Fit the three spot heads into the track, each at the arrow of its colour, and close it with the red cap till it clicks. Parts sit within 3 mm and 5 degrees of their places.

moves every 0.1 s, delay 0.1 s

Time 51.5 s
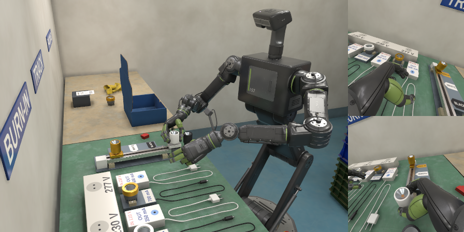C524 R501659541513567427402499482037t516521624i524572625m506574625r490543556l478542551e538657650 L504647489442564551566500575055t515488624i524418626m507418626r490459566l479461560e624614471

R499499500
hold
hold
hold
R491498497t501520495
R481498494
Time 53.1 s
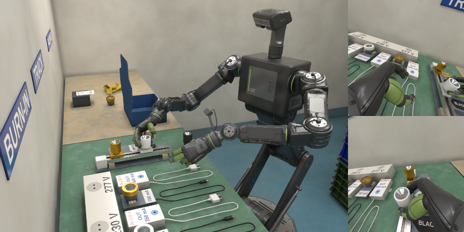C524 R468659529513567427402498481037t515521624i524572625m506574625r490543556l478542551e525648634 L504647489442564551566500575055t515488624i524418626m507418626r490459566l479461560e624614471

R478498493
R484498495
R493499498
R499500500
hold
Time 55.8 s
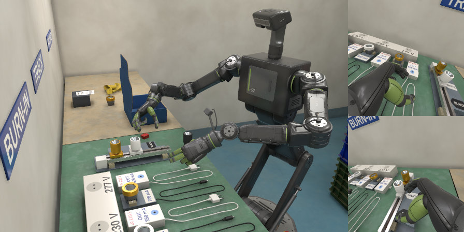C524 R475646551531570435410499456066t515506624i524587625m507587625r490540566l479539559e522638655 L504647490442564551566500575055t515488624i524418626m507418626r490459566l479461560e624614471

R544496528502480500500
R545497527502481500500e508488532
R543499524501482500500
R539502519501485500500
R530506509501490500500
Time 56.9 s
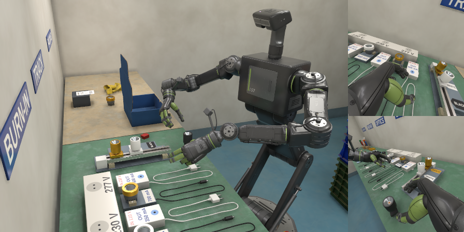C524 R504649566551572453432500426066t515506624i524587625m507587625r490540566l479539559e528634673 L504647490442564551566500575055t515488624i524418626m507418626r490459566l479461560e624614471

R507508493500499500500t500506500i500496500m500497500r500500499
R513517487499498500500t500504500r499500500
R516522484499498500500t500508500i500496500m500496500r500500499
R518524483500498500500t500501500i500499500m500500501r500500501
R519523483t500499500m500499500
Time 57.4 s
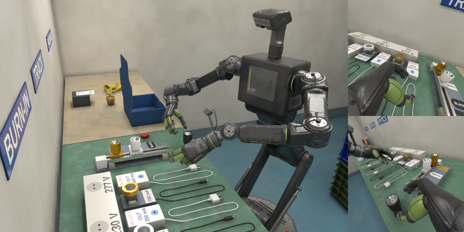C524 R510658559553572455435500424056t515513624i523583625m507584625r490540566l479539559e530640669 L504647489442564551566500575055t515488624i524418626m507418626r490459566l479461560e624614471

R518522485i500501500
R515518488
R511513491
R506506496
hold
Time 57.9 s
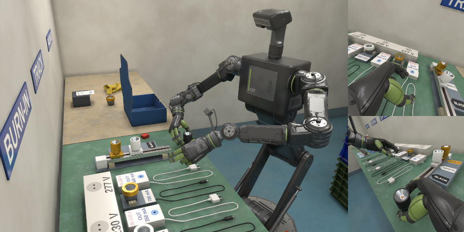C524 R517667553553572455435500424058t515510624i524584625m507584625r490540566l479539559e532646665 L504647489442564551566500575055t515488624i524418626m507418626r490459566l479461560e624614471

hold
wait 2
Rt500506500i500494500m500494500
Rt500512500i500488500m500488500
Rt500512500i500488500m500488500
Rt500501500i500499500m499500500
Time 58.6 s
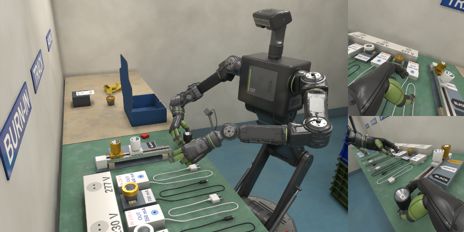C524 R517667553553572455435500424040t515519625i524574625m507574625r490540566l479539559e533646665 L504647489442564551566500575055t515488624i524418626m507418626r490459566l479461560e624614471

Rt500503499i500501500m500501499r500500499
Rt501512497i499498499m500497498r500500497l501501498
Rt502522495i499489498m500489497l501500497
Rr500500497l501500497
Ri499489498m500488498r500500497l501500497
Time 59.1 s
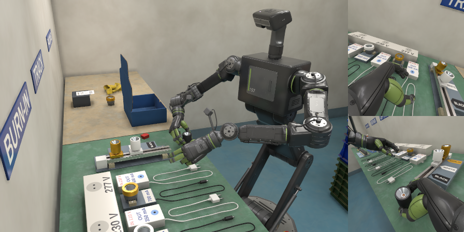C524 R517667553553572455435500424037t515522624i523574625m506574624r490540564l479539557e533646665 L504647489442564551566500575055t515488624i524418626m507418626r490459566l479461560e624614471

Rr500500497
Rt501519496r500500497l500500498
R502496500r500500497l500500498
R501485500500501500500
R501474500500504500500t502520495r500501497l500501498
R501475500500510500500
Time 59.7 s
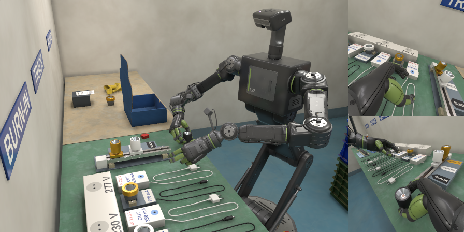C524 R517663553552572454434500425037t515521624i523573625m506573625r490540559l479539553e531644665 L504647489442564551566500575055t515488624i524418626m507418626r490459566l479461560e624614471

R502482500500515500500
R502488500500518500500
R501489499500519500500r499501499l500501499
R501490498500518500500
R500491498500518500500
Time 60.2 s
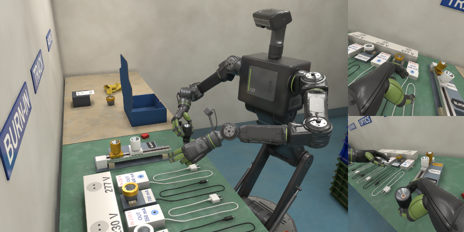C524 R516656553538572442416500446037t515521624i523573625m506574625r490541557l479540552e534646666 L504647490442564551566500575055t515488624i524418626m507418626r490459566l479461560e624614471

R499492497500519500500r500502499l500501499
R499492496500519500500
R499493495500519500500
R498494494500519500500
R497496493501518500500
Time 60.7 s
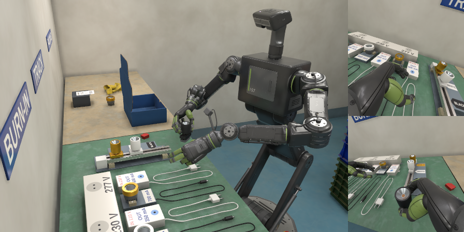C524 R514651550513571431402500482037t515521624i523573625m506574625r490543556l478542550e539658652 L504647489442564551566500575055t515488624i524418626m507418626r490459566l479461560e624614471

R497497493501518501500
R497499494500518501500
R497500494500519500500
R497501494500519500500
R497502494500518500500
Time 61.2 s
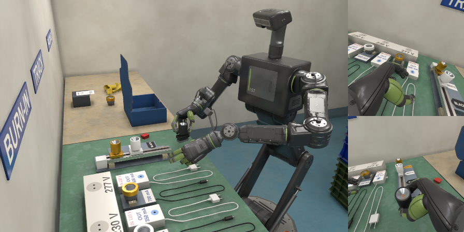C524 R511651546488572431402500518037t515521624i523573625m506574625r490543556l478542550e544664634 L504647489442564551566500575055t515488624i524418626m507418626r490459566l479461560e624614471

R496506494501517500500
R495509495501515500500e505502480
R494513496500509501500
R494516498
R497510500
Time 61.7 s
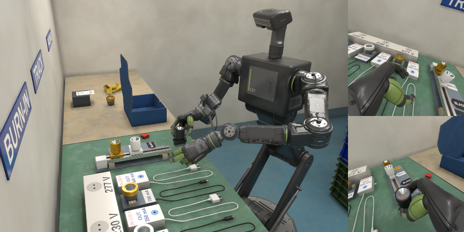C524 R507655543471572437409500542037t515521624i523573625m506574625r490543556l478542550e547665626 L504647489442564551566500575055t515488624i524418626m507418626r490459566l479461560e624614471

hold
hold
R501499501
hold
hold
R500499502
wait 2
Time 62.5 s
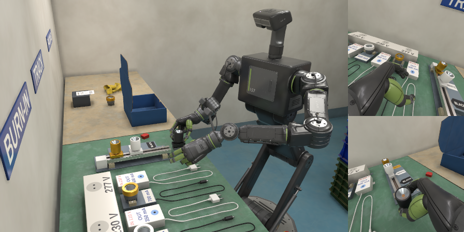C524 R507658543471572437409500542037t515521624i523573625m506574625r490543556l478542550e548666627 L504647489442564551566500575055t515488624i524418626m507418626r490459566l479461560e624614471

Ri500492498m499489496
hold
hold
R499499501
R498499499501500499500
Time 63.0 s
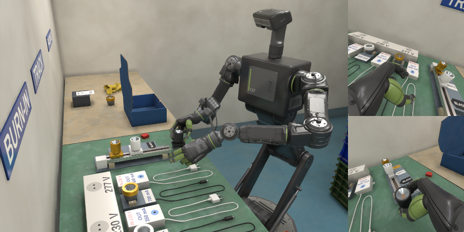C524 R506658543471572437409500542037t515521624i524573625m506573625r490543556l478542550e548666628 L504647489442564551566500575055t515488624i524418626m507418626r490459566l479461560e624614471

R496499498
R496499497
R496499498
R497499499
R496499500
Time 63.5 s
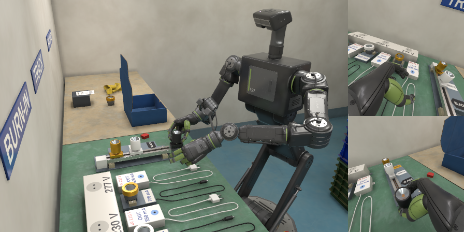C524 R504659541471573437409500542037t515521624i524573625m506573625r490543556l478542550e547665626 L504647489442564551566500575055t515488624i524418626m507418626r490459566l479461560e624614471

R496498500
R496498500
R496499499
R496498499
R496498500
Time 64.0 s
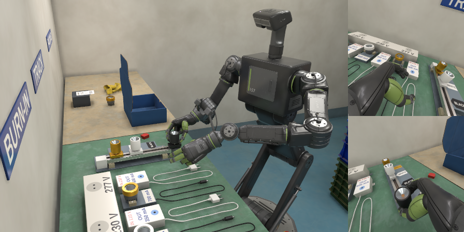C524 R501659540472573438409500542037t515521624i524573625m505573624r490543556l478542550e546664625 L504647489442564551566500575055t515488624i524418626m507418626r490459566l479461560e624614471

R498498500
hold
hold
R491498498
R481498495500501501500e489493495
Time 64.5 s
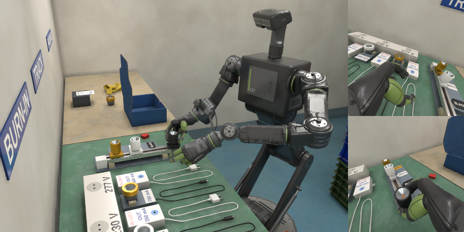C524 R499659540472573438409500542037t515521624i524573625m505573624r490543556l478542550e546664625 L504647489442564551566500575055t515488624i524418626m507418626r490459566l479461560e624614471

R475498492
R472498492499500501500
R471497492499500501500
R473497492499500502500
R478497494
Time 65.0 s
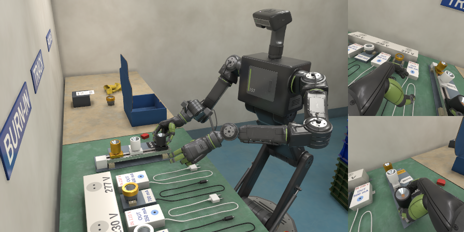C524 R484659534470572437409499542037t515521624i524573625m505573624r490543556l478542550e540660621 L504647489442564551566500575055t515488624i524418626m507418626r490459566l479461560e624614471

R484497496
R492498498e494495498
R498499501
R501499502
hold
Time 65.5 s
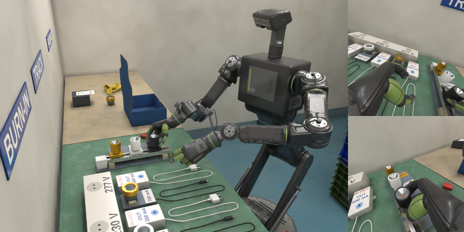C524 R479659533470571437409499542037t515521624i524573625m505573624r490543556l478542550e538658620 L504647489442564551566500575055t515488624i524418626m507418626r490459566l479461560e624614471

R501499501
Rt501520495i498491499m501490497
R501500501t500515497i499494499m501493498
R501499501t500505499i500498499m500497499
R501498501t500499500i500501500m499501500
Rt500497500i500503500m499503500
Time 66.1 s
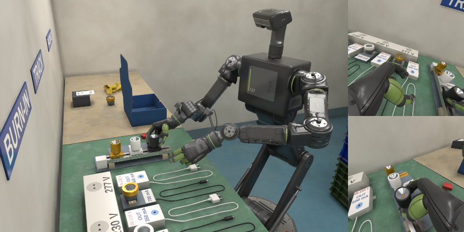C524 R479659533469571437409498542038t515520624i524574625m506574625r490543556l478542550e538658620 L504647489442564551566500575055t515488624i524418626m507418626r490459566l479461560e624614471

R501497501t500495500i500505500m500505500
Rt500492500i500508500m501508500r500498504l500498504
R501498501t500494500i500505500m501506500r500499504l500499503
Rm501503500r500498507l501498506
Rl501499503
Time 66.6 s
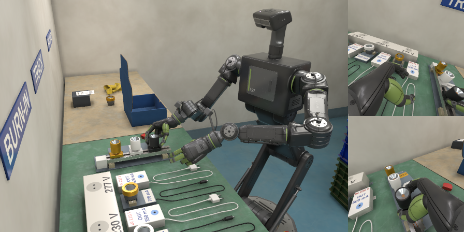C524 R479658533469571437409498542054t515512624i524581625m506582625r490542559l478540553e538658620 L504647489442564551566500575055t515488624i524418626m507418626r490459566l479461560e624614471

Rr500500504l500500502
Rr500500502l500500502
R501497502r500500502 L501497501
R505488510 L501488501
R509479519r500500502l500500502 L501478501
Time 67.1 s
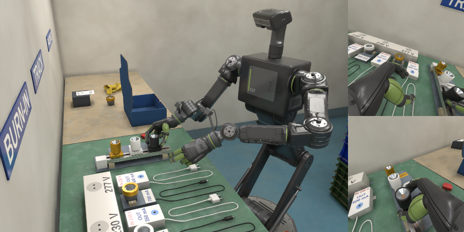C524 R479658534469571437409499542055t515512624i524581625m506582625r490541565l478540558e537658621 L504647489442564551566500575055t515488624i524418626m507418626r490459566l479461560e624613471

R512473525 L501472501
R513471526l501500501 L501472501
R511475521e494496509 L500477501
R507482515e494496506 L500483501
R503491507e496498502 L500490501
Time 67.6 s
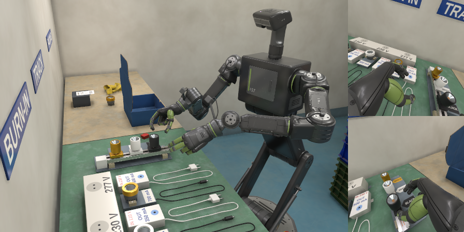C524 R485644546469571437409498542055t515512624i524581625m506582625r490541566l479539559e535657626 L504634489442564551566500575055t515488624i524418626m507418626r490459566l479461560e624606470

R501497502
hold
hold
B499497500
B495489500
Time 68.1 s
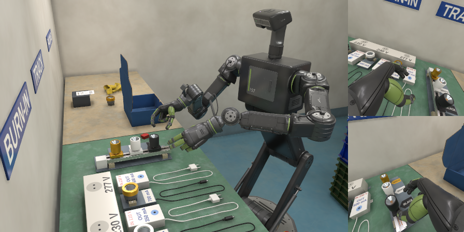C524 R486643547469571437409498542055t515512624i524581625m506582625r490541566l479539559e535657627 L504632489442564551566500575055t515488624i524418626m507418626r490459566l479461560e623606470

B491478500
B486466500
B482456500
B478449500
B477444500
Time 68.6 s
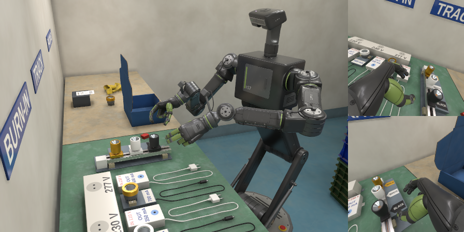C524 R481643564469571437409498542055t515512624i524581625m506582625r490541566l479539559e530657648 L500632507442564551566500575055t515488624i524418626m507418626r490459566l479461560e618606491

B476443500
B477444500
B478446500
B480451500
B483459500
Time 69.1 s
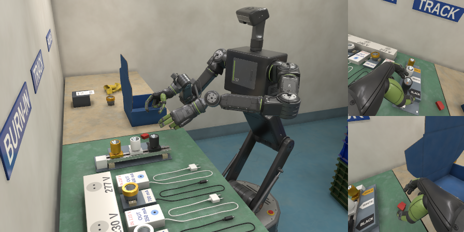C524 R474643594469571437409499542055t515512624i524581625m506582625r490541566l479539559e523657673 L492632537442564551566500575055t515488624i524418626m507418626r490459566l479461560e612606517

B487470500
B491480500
hold
hold
R502499498
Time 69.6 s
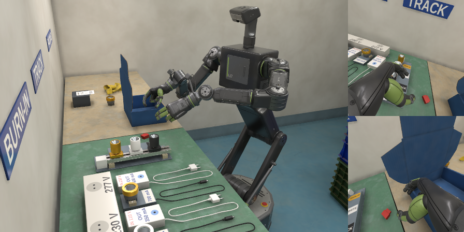C524 R470643610470571437409499542055t515512624i524581625m506582625r490541566l479539559e520657689 L489632553442564551566500575055t515488624i524418626m507418626r490459566l479461560e609606533

hold
hold
hold
hold
hold
